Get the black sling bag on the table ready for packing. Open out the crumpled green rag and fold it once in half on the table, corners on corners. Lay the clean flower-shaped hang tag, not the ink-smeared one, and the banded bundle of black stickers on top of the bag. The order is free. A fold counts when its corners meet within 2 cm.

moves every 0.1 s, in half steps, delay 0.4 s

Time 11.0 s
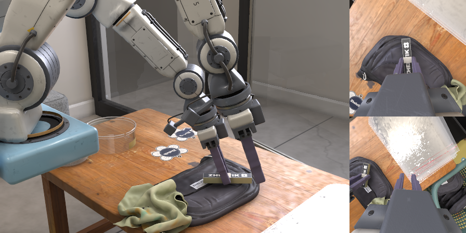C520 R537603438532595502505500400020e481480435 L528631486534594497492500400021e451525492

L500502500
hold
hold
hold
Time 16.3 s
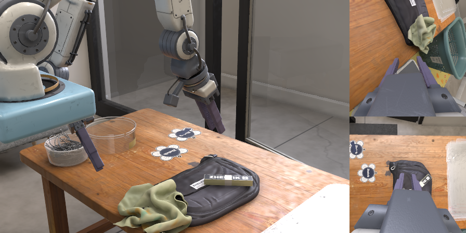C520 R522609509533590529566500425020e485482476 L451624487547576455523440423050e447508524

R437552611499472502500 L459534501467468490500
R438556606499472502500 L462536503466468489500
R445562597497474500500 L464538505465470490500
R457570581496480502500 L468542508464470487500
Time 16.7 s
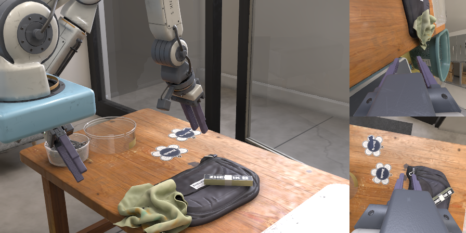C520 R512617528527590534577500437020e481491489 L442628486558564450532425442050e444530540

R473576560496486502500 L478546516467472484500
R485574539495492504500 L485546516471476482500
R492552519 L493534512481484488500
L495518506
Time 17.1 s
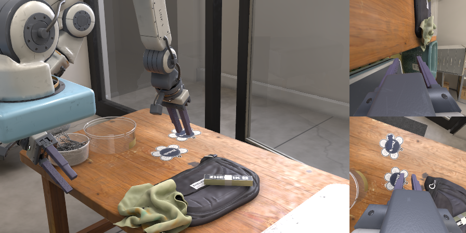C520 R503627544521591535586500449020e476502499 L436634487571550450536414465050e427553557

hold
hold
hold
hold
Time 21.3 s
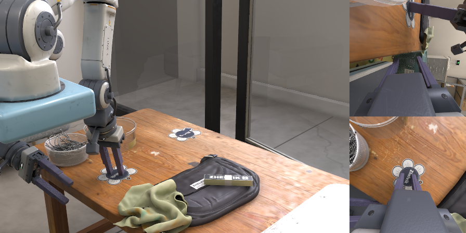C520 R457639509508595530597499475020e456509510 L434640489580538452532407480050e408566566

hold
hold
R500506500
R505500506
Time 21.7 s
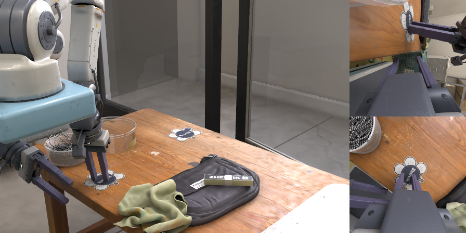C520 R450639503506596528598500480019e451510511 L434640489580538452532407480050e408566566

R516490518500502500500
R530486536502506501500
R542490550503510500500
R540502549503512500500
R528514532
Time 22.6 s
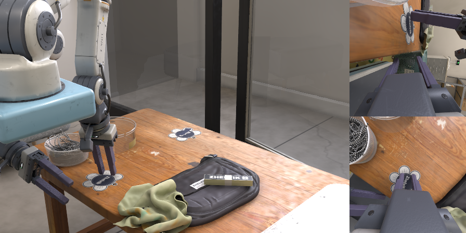C520 R456638510507596528597500476020e456506509 L434640489580538453532407480050e408566566

R470510477497490500500
R459510465494488501500
R454510462493486502500
R450510456493484502500
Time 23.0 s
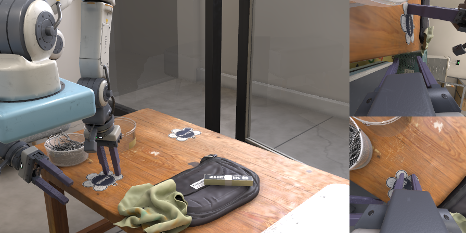C520 R457639511507596529597500475020e456508509 L434640489580538453532407480050e408566566

R449510455493482502500
R449510455492482501500
R457510464493486502500
R473510476
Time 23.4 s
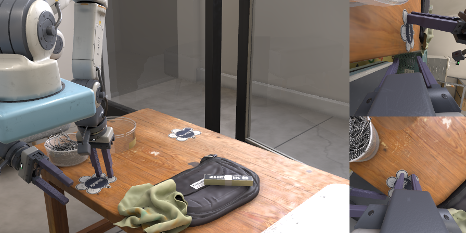C520 R451639507505596528598500481019e451509511 L434640489580538452532407480050e408566566

hold
R493510492497498500500
hold
hold
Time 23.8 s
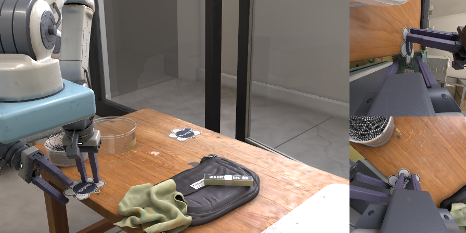C520 R444639501503597525600500490019e445510512 L434640489580538453532407480050e408566566

hold
R500504497 L504502498500500500484
R501500498497502500500 L505502496500500500469
R503494500 L506502495
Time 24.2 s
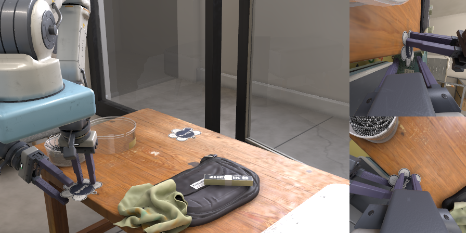C520 R443639500502597525600500491020e444510512 L434640489580538453532407480050e408566566

R508486503499504502500 L506500495500500500491
R524474506499510502500 L506496495
R544464506500518500500 L505492496500500500496
R562454508503524500500 L503488500
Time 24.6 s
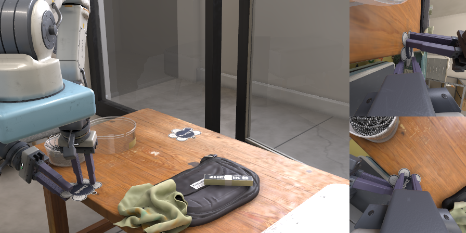C520 R443639500502597524600500491020e444510512 L435640489580538453532407480019e410566564

R574448506503528500500 L502488501499500502500
R584446499503532500500 L504480501
R594446490503536500500 L509470502500500503500
R603448479504540498500 L513460500
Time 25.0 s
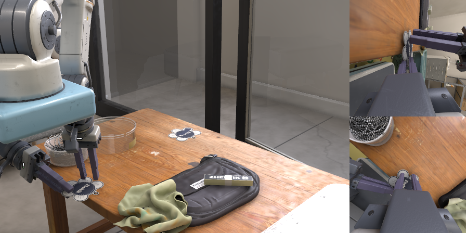C520 R447634501504597523599500484020e450502509 L435639488580537452531407481006e413565563

R610450469504544498500 L516454499502502501495
R614452464502546497500 L518450499502502501500
R609456463502544497500 L518452499502504501500
R576468473502532497500 L513466500
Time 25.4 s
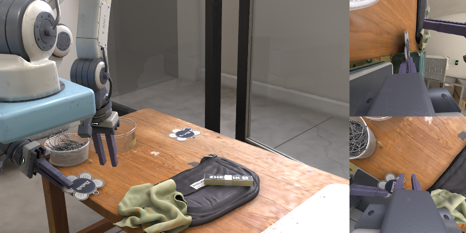C520 R462625501508597524594501466020e464491499 L436635488579538452532407481002e417560563

R541484486
L503496500500500500500
hold
hold
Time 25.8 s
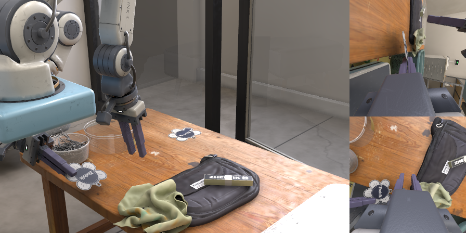C520 R480617495515596523582501443020e476483486 L439626488578539451533408479002e425552560

L500502500
hold
hold
hold
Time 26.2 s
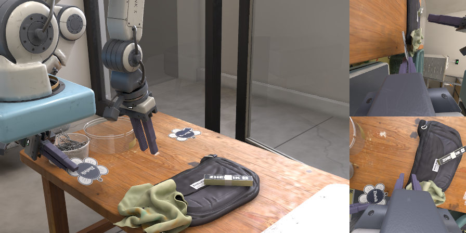C520 R483615494517596523580500439020e476482485 L440625488578539451533408479002e426551559

hold
hold
hold
R533498480501512498504 L536478500500490503500
R569492460502526497509 L574454499502482504500
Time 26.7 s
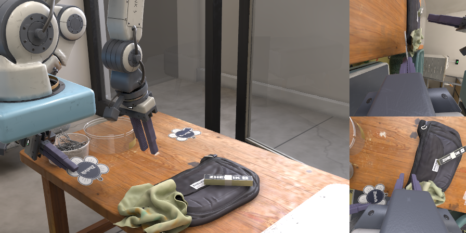C520 R483615494517596523580500439020e476482485 L440625488578539451533408479000e426551560

R599486440502538497500 L608446501503476502500
R609484435504542495504 L628456508504470501500
R611484432502542494500 L640474515504468498500
R610484431502542494503 L645488522502466497500
R608484427499536494500 L647498526501466496500
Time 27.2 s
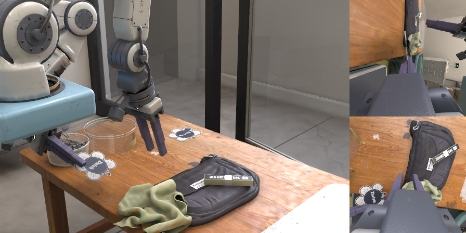C520 R492614489520595522572500431029e482481478 L449619488580541457537409481000e441542543

R606484423498526493500 L648502529501468496500
R601484416492508491500 L646504530500468497500
R596484410486492489500 L646506530500470497500
R591484406481484488500 L646508530497470498500
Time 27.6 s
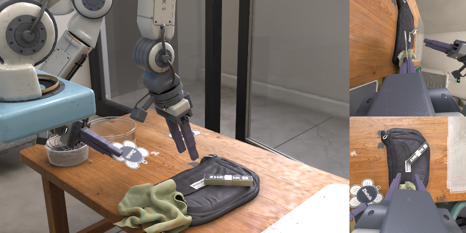C520 R510611477528595517554500416036e490478465 L473616491587541473539409486000e453528516

R589484405479480488500 L644510530497470498500
R588484403480478490500 L629518527497476498500
R584486405479478491500 L611526520497482498500
R561490431 L586538513498488499500
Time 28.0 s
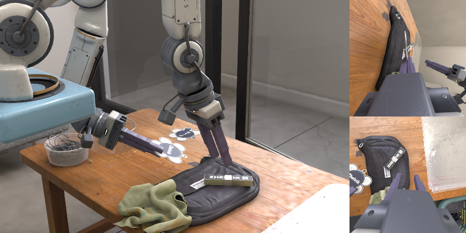C520 R527608463533594512553492416036e495477452 L497617496591539487538408493000e454521505

R532496462 L567544509
R511500486496498499500 L553548503
L546546503
L532536502
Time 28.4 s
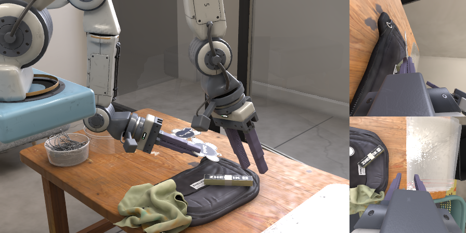C520 R540605448536593506562480424036e497476441 L517620499593537497537407499000e454524501

hold
hold
hold
L500502500
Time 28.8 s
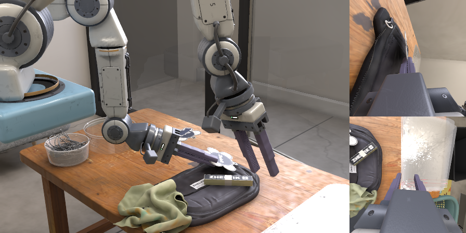C520 R542605446537593504563479425036e497476440 L525627499593537498537407500000e455532500

hold
L501502498500500500510
L498500496
L496500495500500500510
L495500496
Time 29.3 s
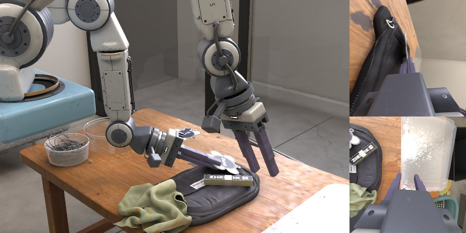C520 R542605446537593504563478425036e497476441 L525628500593537498537407500000e455533500

L486500495501500506503
L472500491499500517500
L455500486502502527503
L447496484504504534500
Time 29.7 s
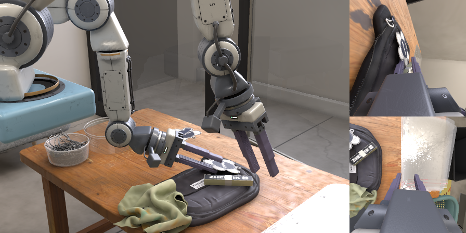C520 R542605446537593504563478425036e497476441 L525628499593537498537407500020e455533500

L446490481511508534500
L454482482521516532500
L458474482528524526503
L459470484532528525500
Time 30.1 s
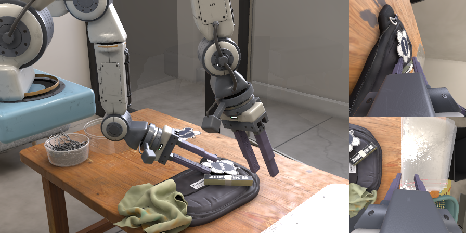C520 R542605446537593504563478425036e497476441 L519627497587549498549413498026e454525498

L461470482530530523500
L461474482530532523500
L462482483530534521500
L464488485529534518500
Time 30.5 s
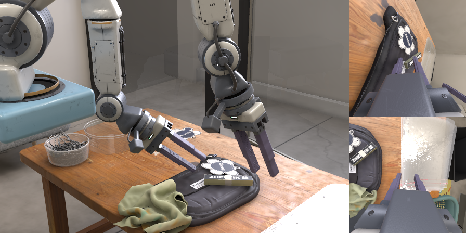C520 R542605446537593504563478425036e497476441 L511623494578563497561423481029e452512497

L467496487531536516503
L469500488530536513500
L470504489530538513500
L470506489527538514500
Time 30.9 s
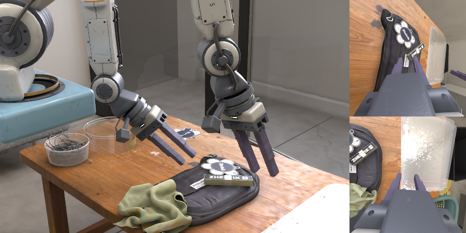C520 R542605446537593504563478425036e497476441 L505620491569572495563436456029e449502495

L470506489526540512500
L469506488526540512500
L469506488526540512503
L469508488526540512500
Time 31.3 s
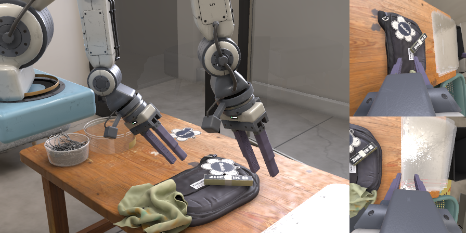C520 R542605446537593504563478425036e497476441 L500619489562578494556451433032e447498494

L467508490524540511500
L467506490524542511500
L467506490521542512500
L469506488521542512500
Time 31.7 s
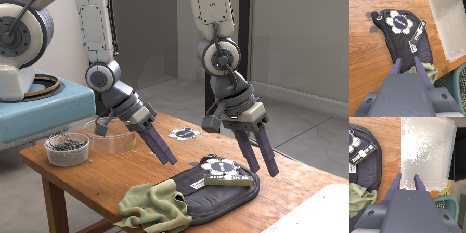C520 R542605446537593504563478425036e497476441 L494620488554584493541466415035e446496493

L469508488521544512503
L469508488520544510500
L469508488519544512500
L469506488519544512500
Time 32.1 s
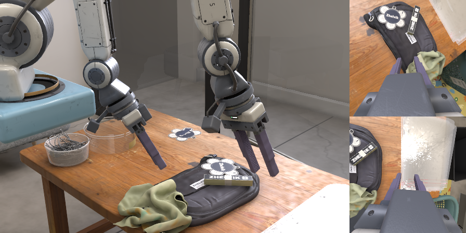C520 R542605446537593504563478425036e497476441 L489621486547588492520480404035e445494492

L470506489519544512500
L467506490517546511500
L473506492513538510503
L482506494508524506500
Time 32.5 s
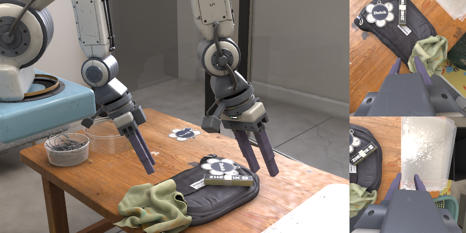C520 R542605446537593504563478425036e497476441 L484622484539592491496492400038e444493491

L492504497
L498504499502504501500
L500502500
L500502500
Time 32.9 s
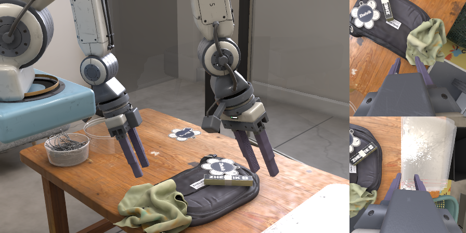C520 R542605446537593504563478425036e497476441 L479623482532594491474500403041e444492490

hold
hold
L510520497500504500496
L520536498500508500493
L528550496500510500500
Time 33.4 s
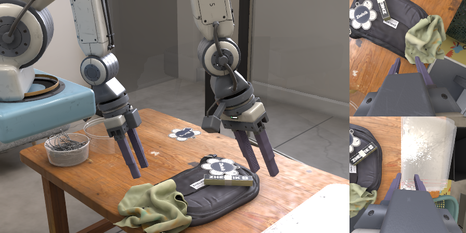C520 R542605446537593504563478425036e497476441 L479623482531595491472500404041e444492490

L528552496500510500500
L521538496
L510522497500504500500
hold
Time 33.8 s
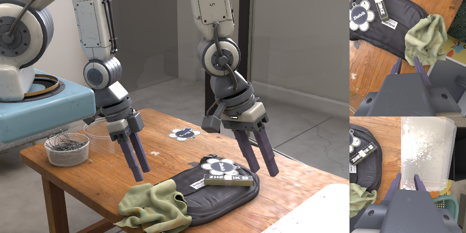C520 R542605446537593504563478425036e497476441 L482627482531595490469500405034e446496490

hold
L500502500
hold
L500504500
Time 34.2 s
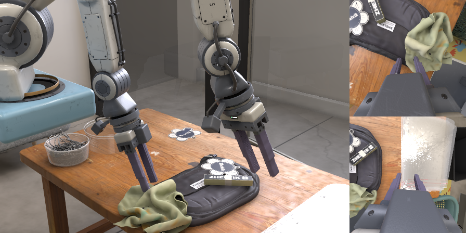C520 R542605446537593504563478425036e497476441 L484632481530595489466500406034e448501490

L500510500
L500514500
L500516500
L500516500
L500516500
L500516500
L500518500
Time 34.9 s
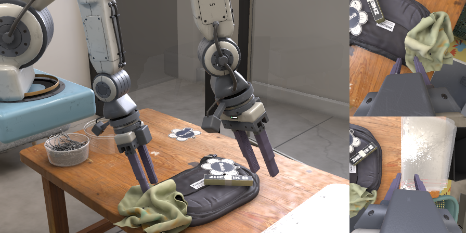C520 R542605446537593504563478425036e497476441 L484633481530595489466500406034e449502490

L500518500
L500514500
hold
hold
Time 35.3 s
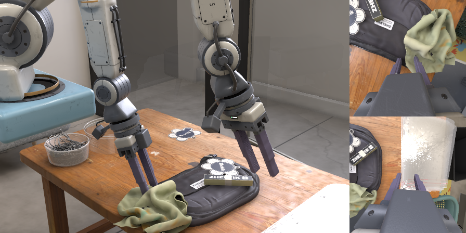C520 R542605446537593504563478425036e497476441 L484635481531595489466500406034e450504490

L500506500500500500491
hold
L499508502500500500487
hold
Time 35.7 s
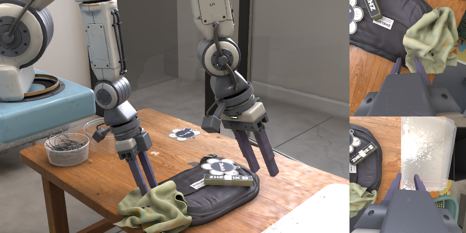C520 R542605446537593504563478425036e497476441 L484636481531595489466500406034e450505490

L499508502500502500492
hold
L500506500500500500497
hold
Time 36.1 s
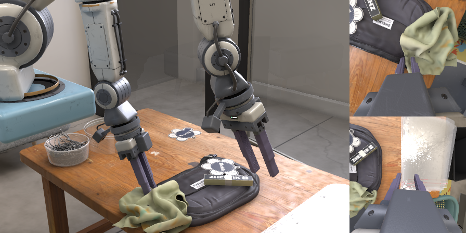C520 R542605446537593504563478425036e497476441 L484637481531594489466500406016e450506490

L497502500
L495490506
L492476517
L489456527502500501490
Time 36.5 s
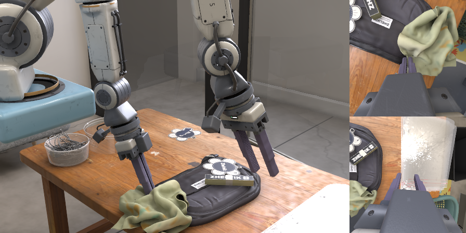C520 R542605446537593504563478425036e497476441 L484637481531594488466500406004e450506490

L485446532
L489456524
L492476514
hold
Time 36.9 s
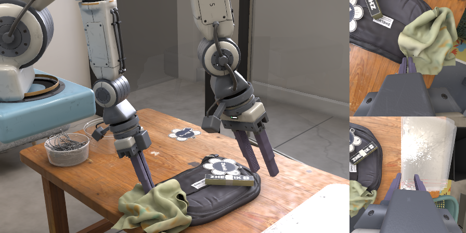C520 R542605446537593504563478425036e497476441 L484634483531594489466500406003e449502492

L499500502
hold
hold
hold
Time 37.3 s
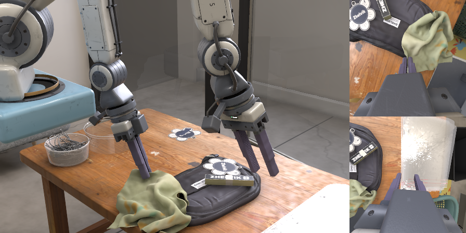C520 R542605446537593504563478425036e497476441 L482627487531595489466500406003e447496495

R495502519497486498500 L491502531505502496500
R491504538494470498500 L481500564512504494500
R485506555491460498500 L471500589518504494500
R485506559490456497500 L471500596521506493500
